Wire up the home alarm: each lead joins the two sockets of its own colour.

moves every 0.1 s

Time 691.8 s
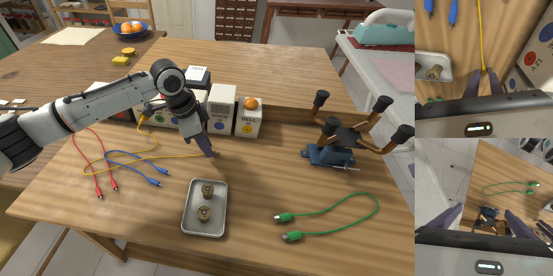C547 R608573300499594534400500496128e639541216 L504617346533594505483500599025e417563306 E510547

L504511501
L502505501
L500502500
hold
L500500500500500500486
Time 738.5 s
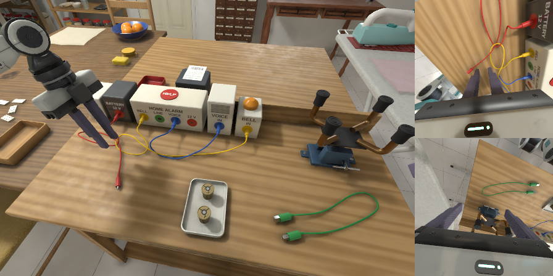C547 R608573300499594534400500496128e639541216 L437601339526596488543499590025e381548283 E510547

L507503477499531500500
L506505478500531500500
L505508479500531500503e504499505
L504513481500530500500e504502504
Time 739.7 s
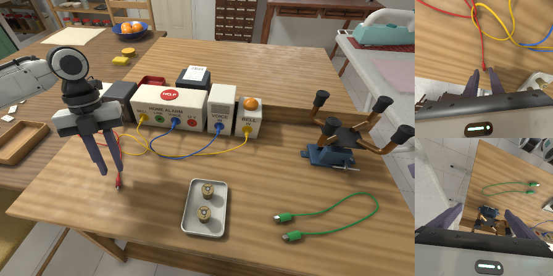C547 R608573300499594534400500496128e639541216 L441611324508596472596500529028e385551287 E510547

L501505499500500500497
L501511498
L501517496
L502521495
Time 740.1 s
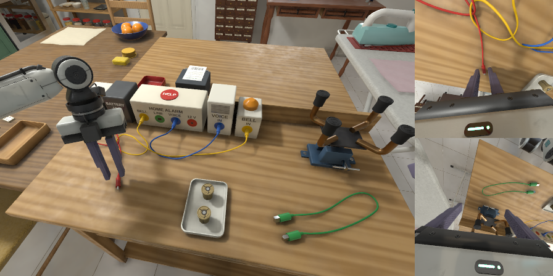C547 R608573300499594534400500496128e639541216 L441617323508596472596500529025e385553287 E510547

L502518495
L501512496
L500506498
hold
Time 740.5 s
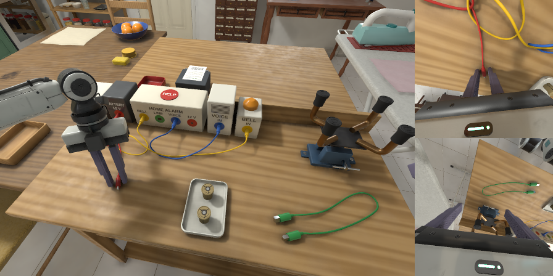C547 R608573300499594534400500496128e639541216 L442621321508596472596500529025e385554286 E510547

hold
L500499500500500500486
hold
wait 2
L500501500
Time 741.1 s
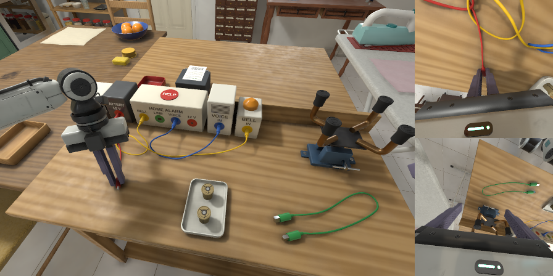C547 R608573300499594534400500496128e639541216 L442621322508596472596500529012e385554286 E510547

L500503500
L500506500
hold
hold
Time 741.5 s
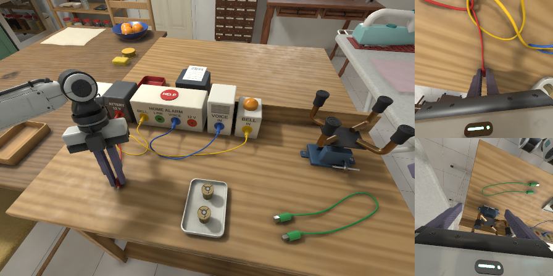C547 R608573300499594534400500496128e639541216 L442622322508596472596500529012e385555286 E510547

L500496500500499500494
L501488500500495500494
L502477500500485500494
L503472501500476500500
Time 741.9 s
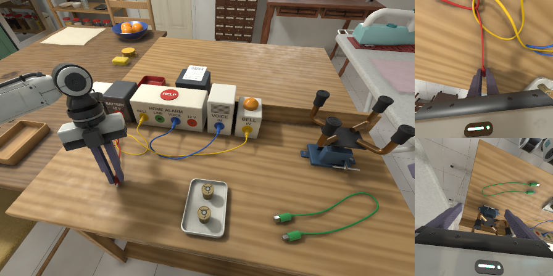C547 R608573300499594534400500496128e639541216 L442616322511596473592500539012e383553285 E510547

L508474503500471500500
L514480505500470500500
L519485507500470500500
L523488508500469499500
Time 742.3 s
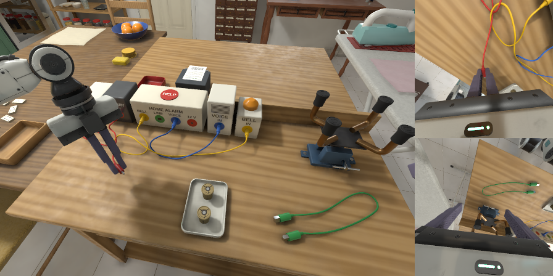C547 R608573300499594534400500496128e639541216 L448607324521596481566500575011e381550283 E510547

L526490508499469499500
L528491509500469500500e504498506
L528493511500469500500e506499508
L527494512500469499500e507499509
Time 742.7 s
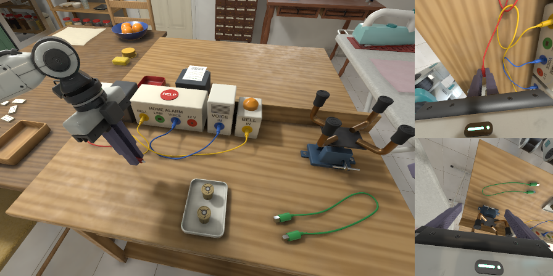C547 R608573300499594534400500496128e639541216 L459603328528596493525500597011e383550285 E510547

L526496512500469499500
L525496514500469500500
L525498515500469500500
L524500516500469500500
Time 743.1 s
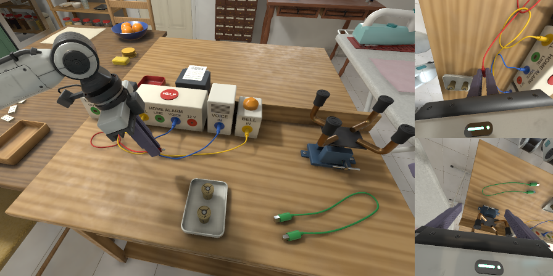C547 R608573300499594534400500496128e639541216 L471601334528596506478500598011e388551291 E510547

L522501518500469500500
L520502520500469499500
L518505522500469499500
L517507523500468500500
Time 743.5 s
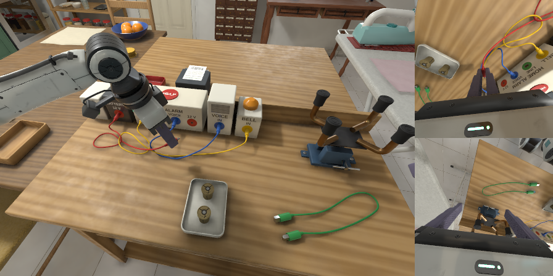C547 R608573300499594534400500496128e639541216 L480603343523596518436500577011e398553298 E510547

L517509524500468500500
L516510525501469500500
L512514526501470500500
L509517526501472500500
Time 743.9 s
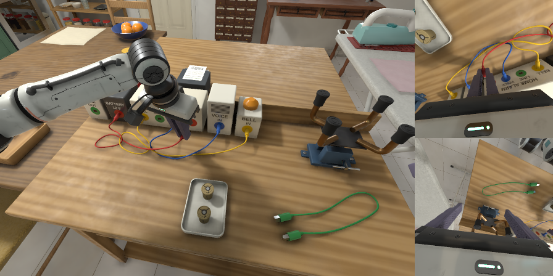C547 R608573300499594534400500496128e639541216 L486606352513596526410500545011e411556305 E510547

L506517520500479500500
L503513514500486500500
L500507507
L500502502501498499500
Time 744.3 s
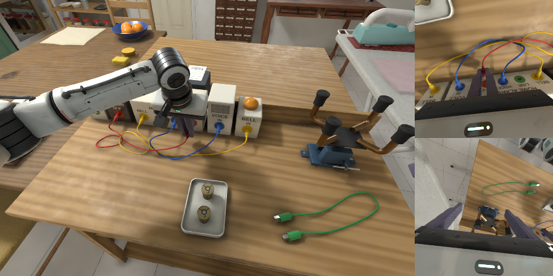C547 R608573300499594534400500496128e639541216 L488613360505596528402500517011e418559308 E510547

hold
hold
L500499506e502495502
L501499511
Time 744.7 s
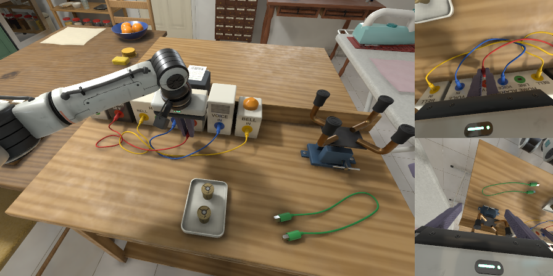C547 R608573300499594534400500496128e639541216 L488613361505595529401500517011e418558308 E510547

L502499514
L503500514
L503499512
L502499509
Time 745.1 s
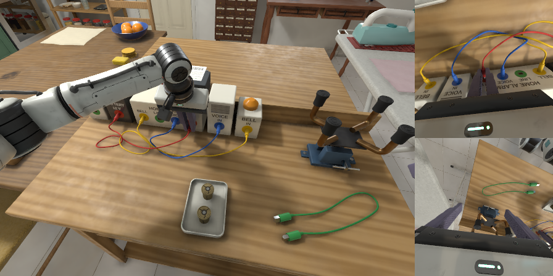C547 R608573300499594534400500496128e639541216 L489613367505596529401500517011e421557309 E510547

L501499506
hold
hold
L501499508
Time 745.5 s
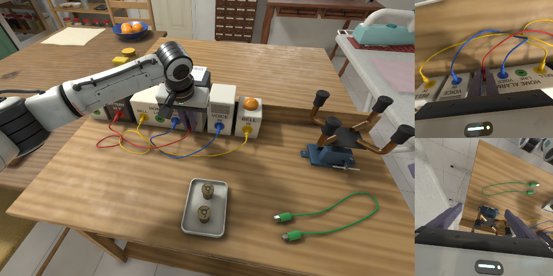C547 R608573300499594534400500496128e639541216 L489613368505596528401500517011e422557310 E510547

L502499511
L502499512
L502500513
hold
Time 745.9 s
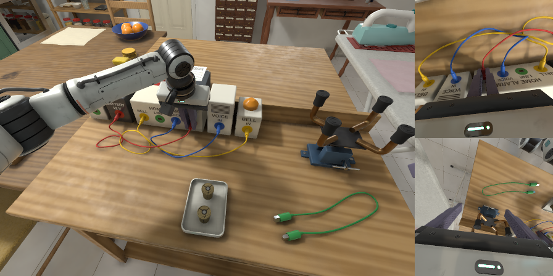C547 R608573300499594535400500496128e639541216 L489613369505596527401500517011e424557310 E510547

hold
hold
L501500507
L500500504
L500500501
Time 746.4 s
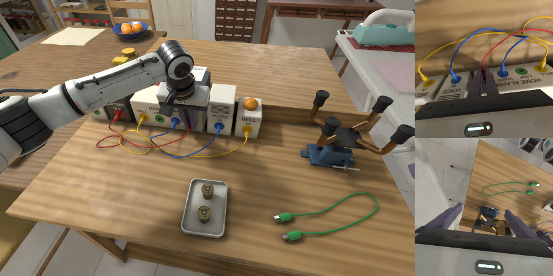C547 R608573300499594534400500496128e639541216 L489613369505596528401500517011e423557310 E510547

L500499499
L500499499
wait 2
L500499499500500500514
hold
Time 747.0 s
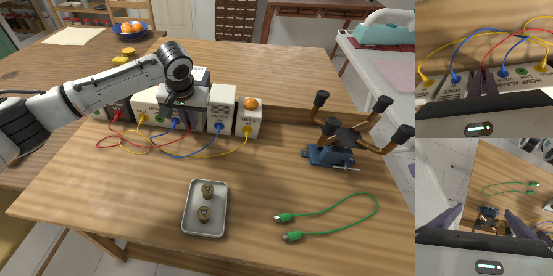C547 R608573300499594534400500496128e639541216 L489613369505596529401500517011e422557309 E510547

hold
hold
hold
hold
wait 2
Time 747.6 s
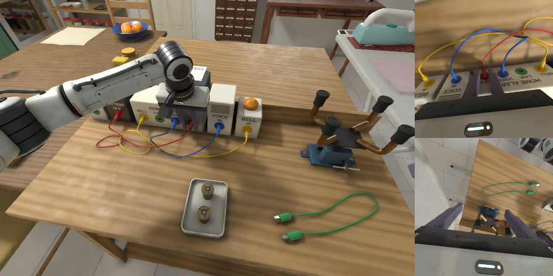C547 R608573300499594534400500496128e639541216 L489613369505596529401500517025e422557309 E510547

R494503500499495500495 L499493496
R486506500499489500481 L498484491500500499500
R474511499499481500500 L499472483499500494500
R465516499498474500466 L500465474498500488503
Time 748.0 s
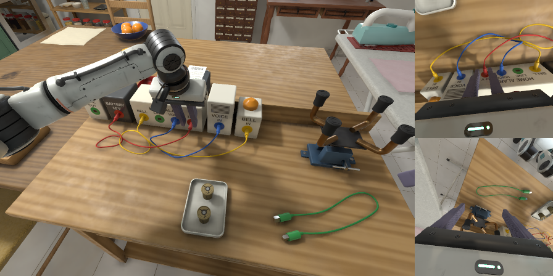C547 R600576300492594532403500475102e639542218 L489604363511595529402507517025e418556309 E510547

R460518499498471499500 L500462467497500483500e463495486
R458519499498470499485e495523527 L501463462496500481500
R458519498498469499500 L501462460496500480500
R460518498498469498485 L501462460496500479500
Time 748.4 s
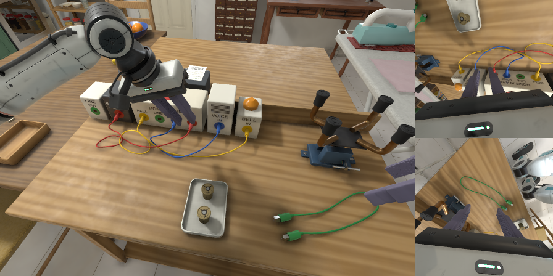C547 R582585299481596522425500434069e637552229 L489587347538589525408535516028e402554301 E510547

R460517499498469498500 L501463460496500479500
R459518499498469498485 L501463460496501480500
R460519498499470498500e485513532 L502462461496501480500
R461519498499470498486e485507531 L501464463496500481503
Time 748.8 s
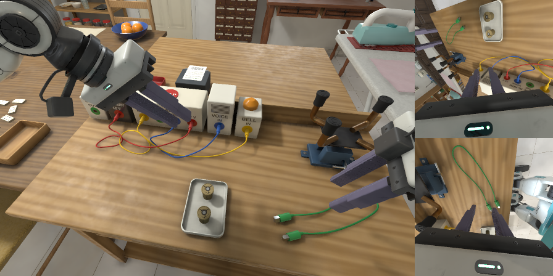C547 R564593298477597509463500407039e630560245 L489571329563575521422561514028e387554289 E510547

R462520498499469498500e483508531 L500472472497500485500
R463522498500470498492e482504530 L501482482498500490500
R468526498500471498500e483506524 L501491492
R474529498500473498500e483511519 L500497497499501499500
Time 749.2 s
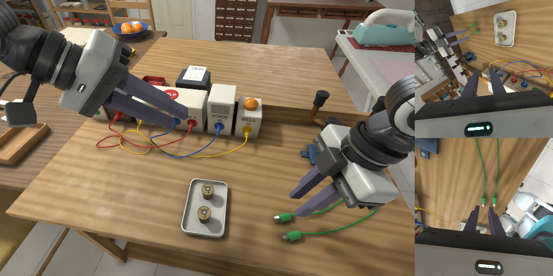C547 R549604298479598498509500400027e623563258 L489564323571567520430570512031e380552281 E510547

R483526498500481499500 L501500500
R492520498501490500500
R498510499501496500500
R500503500
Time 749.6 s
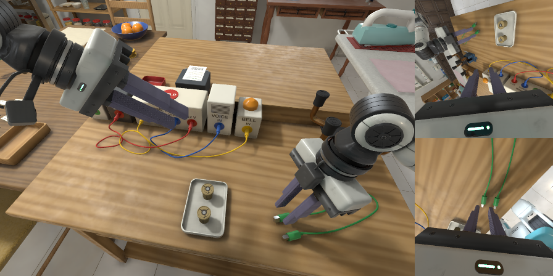C547 R545611297480598495523500403027e619566260 L490564323571568519430570512031e381552281 E510547

R500500501500500500500
hold
hold
R499501500497500500500
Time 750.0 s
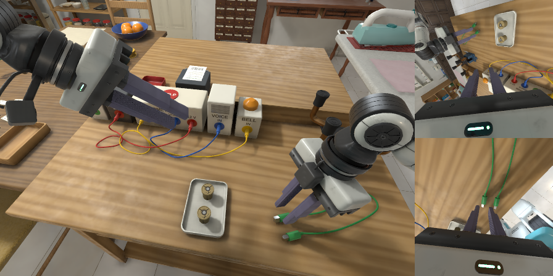C547 R545611297480598495523499403027e619566260 L490564323571568519430570512031e381552281 E510547

R497504501494501499497
R494508503489501497500e486499518
R493511503486501497500e484494522
R493517500489501498500e488499514
